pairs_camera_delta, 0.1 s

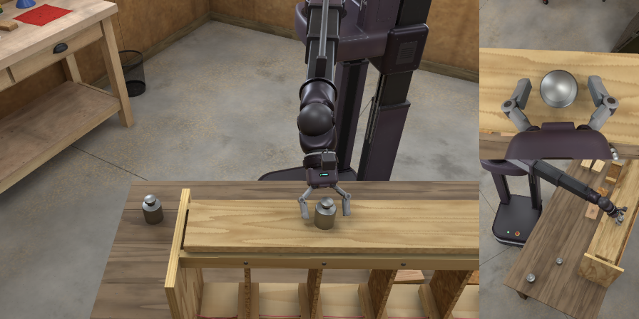R 170 115 859, 8 99 -15, -100 7 -3, 70. Camera 1862, -3 -76 -65

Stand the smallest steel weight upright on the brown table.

position x=+0 y=+0 z=+0 rotation rx=+0.3 ry=-0.3 rz=+0.3 grip=-40
